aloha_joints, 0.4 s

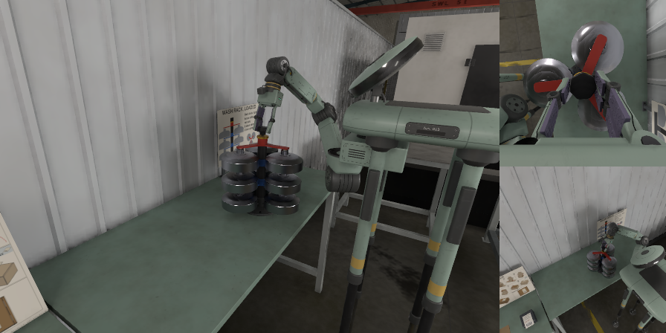R joints 61 119 -42 103 -38 102 -13, 532 96 348, 4 34 -94, 100 -10 0, 41. Torso joints 602. Base. Camera 18 1050 568, 49 -81 -33, -85 -52 2
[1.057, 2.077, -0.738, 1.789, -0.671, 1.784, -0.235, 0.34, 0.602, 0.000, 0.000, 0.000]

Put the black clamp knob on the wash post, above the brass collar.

[1.116, 2.135, -0.657, 1.899, -0.808, 1.750, 0.516, 0.25, 0.601, 0.000, 0.000, 0.000]
